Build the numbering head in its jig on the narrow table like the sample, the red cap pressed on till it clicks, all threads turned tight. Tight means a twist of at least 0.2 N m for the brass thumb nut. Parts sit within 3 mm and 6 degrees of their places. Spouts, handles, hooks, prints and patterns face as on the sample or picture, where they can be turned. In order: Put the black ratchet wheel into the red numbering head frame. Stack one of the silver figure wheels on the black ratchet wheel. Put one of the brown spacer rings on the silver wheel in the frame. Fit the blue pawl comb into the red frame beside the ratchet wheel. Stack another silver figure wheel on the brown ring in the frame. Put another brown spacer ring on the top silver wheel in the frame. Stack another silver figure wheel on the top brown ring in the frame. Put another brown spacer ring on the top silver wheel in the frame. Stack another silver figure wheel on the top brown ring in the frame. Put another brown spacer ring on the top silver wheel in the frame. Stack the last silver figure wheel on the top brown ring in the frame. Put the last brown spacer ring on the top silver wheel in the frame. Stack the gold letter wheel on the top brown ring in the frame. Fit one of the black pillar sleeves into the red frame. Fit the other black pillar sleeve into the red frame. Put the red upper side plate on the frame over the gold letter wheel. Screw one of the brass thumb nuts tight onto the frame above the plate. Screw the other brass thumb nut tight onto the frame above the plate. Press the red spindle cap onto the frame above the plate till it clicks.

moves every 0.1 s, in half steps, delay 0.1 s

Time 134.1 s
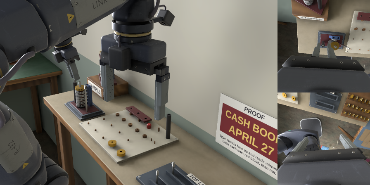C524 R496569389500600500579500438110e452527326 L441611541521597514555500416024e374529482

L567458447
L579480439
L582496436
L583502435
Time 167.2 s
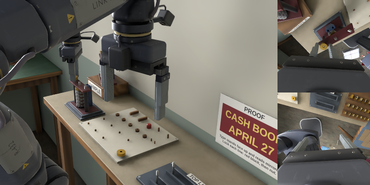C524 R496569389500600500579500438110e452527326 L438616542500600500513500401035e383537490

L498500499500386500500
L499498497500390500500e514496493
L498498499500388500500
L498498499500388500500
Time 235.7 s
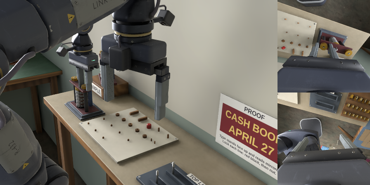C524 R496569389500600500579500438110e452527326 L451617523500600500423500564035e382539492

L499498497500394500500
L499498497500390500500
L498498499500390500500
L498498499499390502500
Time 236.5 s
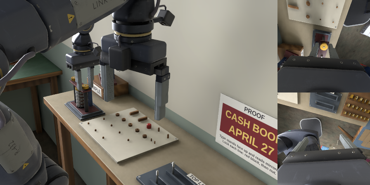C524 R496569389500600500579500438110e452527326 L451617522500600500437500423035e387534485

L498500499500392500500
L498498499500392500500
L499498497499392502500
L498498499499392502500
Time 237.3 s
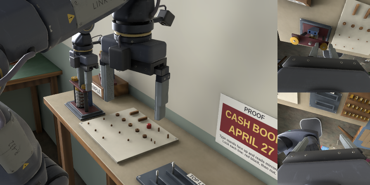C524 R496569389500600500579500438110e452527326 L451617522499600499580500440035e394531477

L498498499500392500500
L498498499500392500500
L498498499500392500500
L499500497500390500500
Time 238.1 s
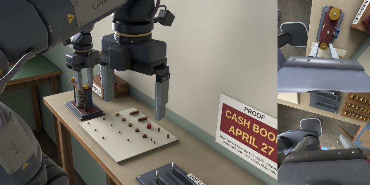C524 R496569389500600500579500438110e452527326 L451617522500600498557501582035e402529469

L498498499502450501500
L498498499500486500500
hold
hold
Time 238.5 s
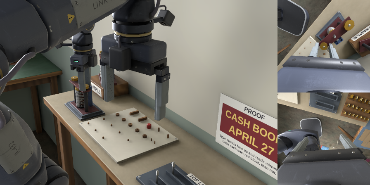C524 R496569389500600500579500438110e452527326 L451617522500600499527501596035e404529468

L498500499500500500466
hold
hold
hold
hold
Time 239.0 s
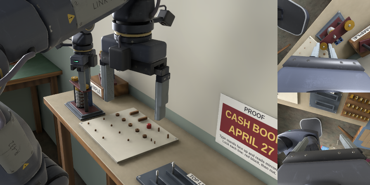C524 R496569389500600500579500438110e452527326 L451617522500600499527501596025e404529468

hold
L498498499501516498500
L498498499501554498500
L498498499501588498500
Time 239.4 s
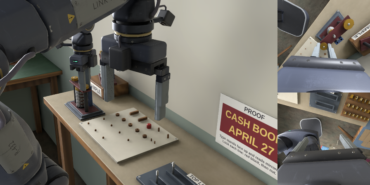C524 R496569389500600500579500438110e452527326 L451617522500600499543501590025e403529469

L498498499500600500500
L498498499500604500500
L498498499501602498500
L498498499499600497500
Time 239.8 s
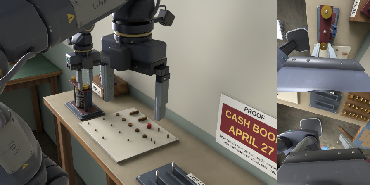C524 R496569389500600500579500438110e452527326 L451617522500600499589501545025e399529472

L498498499498602499500
L498498499500602500500
L498498499501602498500
L498498499501602498500
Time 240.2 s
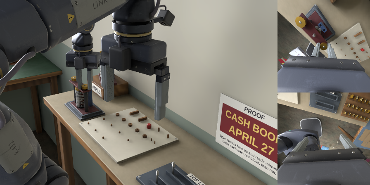C524 R496569389500600500579500438110e452527326 L451617522499600499593500463025e395530477

L498498499501602498500
L498498499498602499500
L500498500498602499500
L500498500501602498500
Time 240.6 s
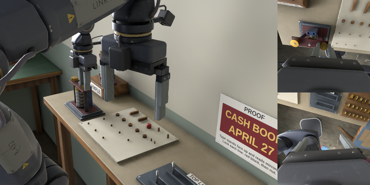C524 R496569389500600500579500438110e452527326 L451617522499600499542500409025e391532481

L500498500501602498500
L498498499499602497500
L498498499498602499500
L498500499500602500500
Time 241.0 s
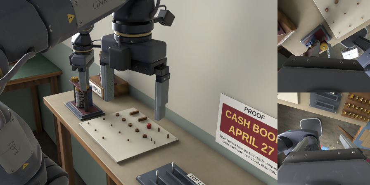C524 R496569389500600500579500438110e452527326 L451617522499600499468499405025e388533484

L498500499500600500500
L499500497501598498500
L499500497499582497500
L499498497498572499500
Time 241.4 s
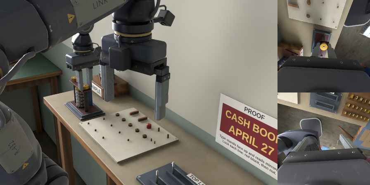C524 R496569389500600500579500438110e452527326 L451617522500600500415500447025e385535487

L499498497500568500500
L499498497500566500500
L499498497500566500500
L499498497500566500500
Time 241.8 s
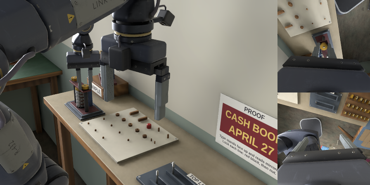C524 R496569389500600500579500438110e452527326 L451617522500600500400500493025e384537489

L499498497500566500500
L499498497498566499500
L499498497498566499500
L499498497500566500500
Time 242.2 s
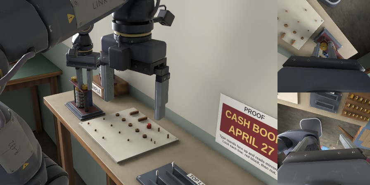C524 R496569389500600500579500438110e452527326 L451617522499600500409500541025e382539491

L498498499501566498500
L498498499499556497500
L498498499500492500500
hold
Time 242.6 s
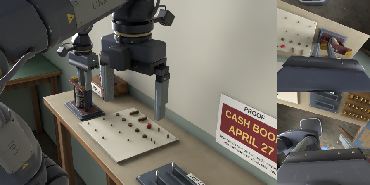C524 R496569389500600500579500438110e452527326 L451617522500600500423500564026e381539493

hold
hold
hold
L498498499500506500500
L498498499500512500500
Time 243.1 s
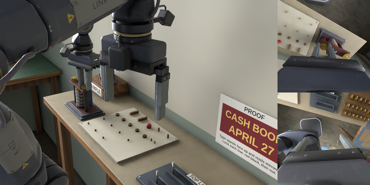C524 R496569389500600500579500438110e452527326 L451617522500600500420500559025e382539492

hold
hold
L499498497500516500500
L499498497500528500500
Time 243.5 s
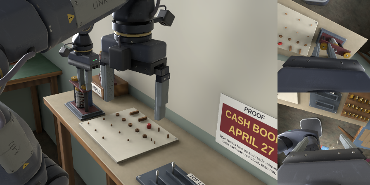C524 R496569389500600500579500438110e452527326 L451617522500600500424500565025e382540493

L498498499500522500500
L498498499500510500500
hold
hold
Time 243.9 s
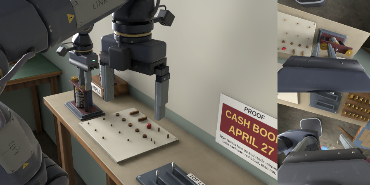C524 R496569389500600500579500438110e452527326 L451617522499600500431500572025e381540493

L498498499500516500500
L498498499500530500500
L498500499501524498500
hold
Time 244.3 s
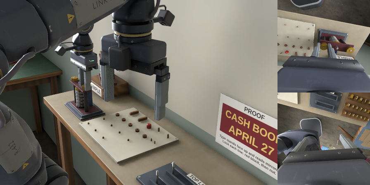C524 R496569389500600500579500438110e452527326 L451617522500600500442500581025e381540494

L498500499500502500500
hold
hold
L498500499500500500510
hold
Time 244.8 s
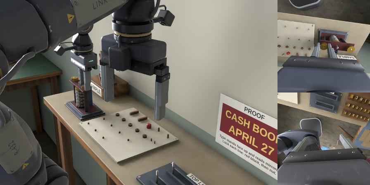C524 R496569389500600500579500438110e452527326 L451617522500600500443500582025e381541494

hold
hold
L499498497500492500500
L499496497500456500500
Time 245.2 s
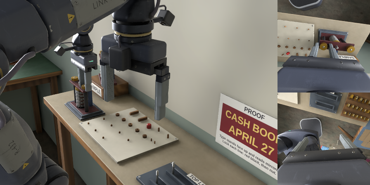C524 R496569389500600500579500438110e452527326 L451617523500600500441500581035e381541494

L499498497500418500500
L498498499502398501500
L498498499502396501500
L498498499500394500500
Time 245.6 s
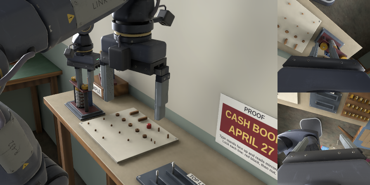C524 R496569389500600500579500438110e452527326 L451617522499600500404499527035e383538490

L498498499500392500500
L499498497502396501500
L499498497502400501500
L498498499500436500500
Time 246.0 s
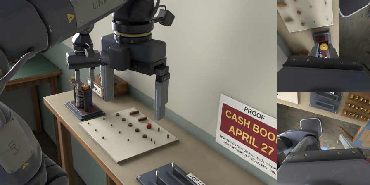C524 R496569389500600500579500438110e452527326 L451617522499600500412499452035e386535487

hold
hold
hold
L499500497500500500465
hold
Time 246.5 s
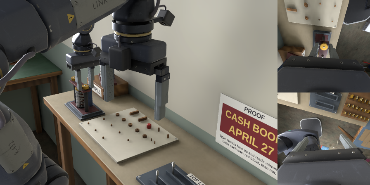C524 R496569389500600500579500438110e452527326 L451617522499600500418499443035e386535487

L498498499
hold
hold
hold
L498498499500516500500
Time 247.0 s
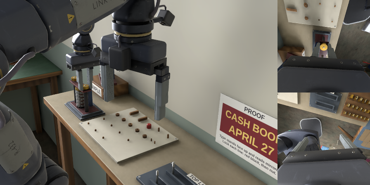C524 R496569389500600500579500438110e452527326 L451617522499600499418499443025e386535487

L498498499500544500500
L498498499501564498500
L498498499501570498500
L498498499500572500500
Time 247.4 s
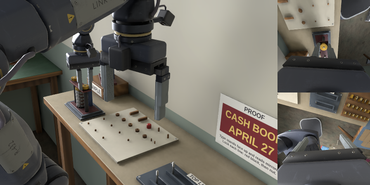C524 R496569389500600500579500438110e452527326 L451617522500600500404500473024e384536488

L498498499500482500500
hold
hold
hold
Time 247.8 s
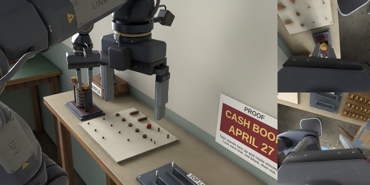C524 R496569389500600500579500438110e452527326 L451617522500600500404500472024e385536488

hold
L499498497500506500500
L499498497500512500500
hold
L499498497500506500500
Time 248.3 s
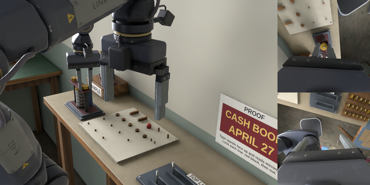C524 R496569389500600500579500438110e452527326 L451617522500600500403500476024e385536488

hold
hold
L499498497500502500510
L499498497500502500507
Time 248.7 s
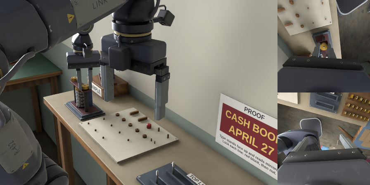C524 R496569389500600500579500438110e452527326 L451617522500600500403500477024e385536488

hold
hold
L497494501500498500500
L497486501500494500500
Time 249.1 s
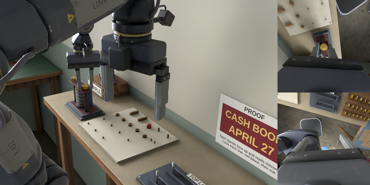C524 R496569389500600500579500438110e452527326 L451617522500600500403500477031e385536488

L501478498500488500500
L506470496500478500500
L515470491500470500500
L526476485500464500500
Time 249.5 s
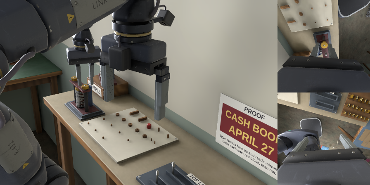C524 R496569389500600500579500438110e452527326 L453611522500600500407500463031e386535486

L536488480500464500500
L544494477500464500500
L549500475500462500500
L548502477501462498500
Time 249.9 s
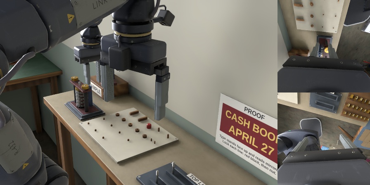C524 R496569389500600500579500438110e452527326 L462610517500600499421499439031e393536485

L547506476501464498500
L544512477500464500500
L544518477500464500500
L542524476500462500500
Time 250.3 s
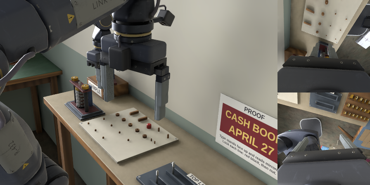C524 R496569389500600500579500438110e452527326 L473613512500600500441499419031e402538483

L540524477501464498500
L541526478501464498500
L541524480500464500500
L541526480500462500500
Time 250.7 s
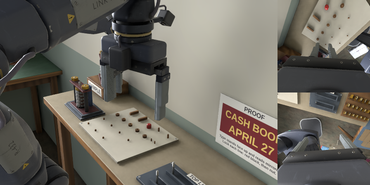C524 R496569389500600500579500438110e452527326 L482618508500600500465500406031e410542481

L541526480500462500500
L541524478501464498500
L541524478501464498500
L541526478500464500500
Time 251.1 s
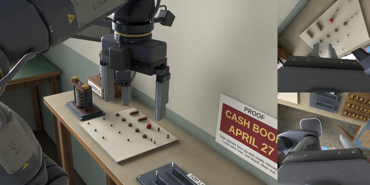C524 R496569389500600500579500438110e452527326 L491624504500600500492500400031e419546478

L541526478500464500500
L541524478501464498500
L541524478501464498500
L541526480500464500500
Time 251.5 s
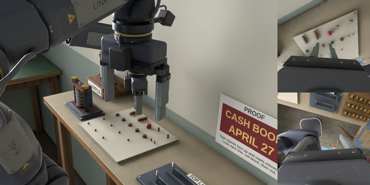C524 R496570389500600500579500438110e452527326 L501630499500600500519500402031e428553474

L535524482500468500500
L528520484500472500500
L517516490501482498500
L506516496501492498500
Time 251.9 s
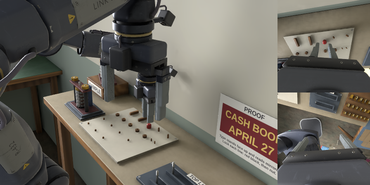C524 R497570389500600500579500438110e452527326 L507635496500600500538500408031e434559471

L500512500
hold
hold
hold
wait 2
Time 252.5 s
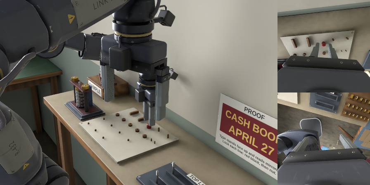C524 R496570389500600500579500438110e452527326 L508636496500600500539500408031e435560471

L496508498500500500495
L496518498
L497520501
L497514501
hold
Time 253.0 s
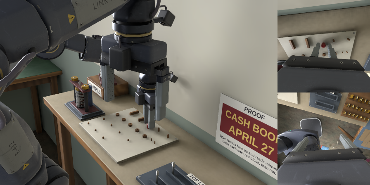C524 R496570389500600500579500438110e452527326 L508639496500600500539500408026e435561472

hold
hold
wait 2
L498500499500500500475
hold
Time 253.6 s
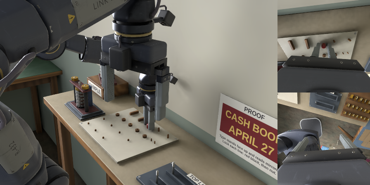C524 R496570389500600500579500438110e452527326 L508640496500600500539500408026e435561472

hold
hold
hold
hold
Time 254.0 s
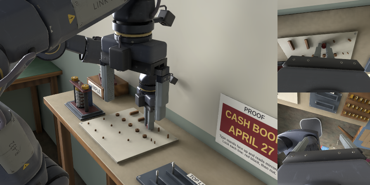C524 R496570389500600500579500438110e452527326 L508641496500600500539500408015e435562472

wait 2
L492488503
L484478508
L463466522500498500500
L444462531500496500500
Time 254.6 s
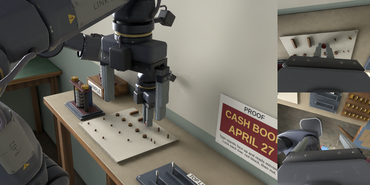C524 R497570389500600500579500438110e452527326 L504637498500600500539500408015e432558473

L427452541500494500500
L419448545500492500500
L418446546500492500500
L418446546499492502500
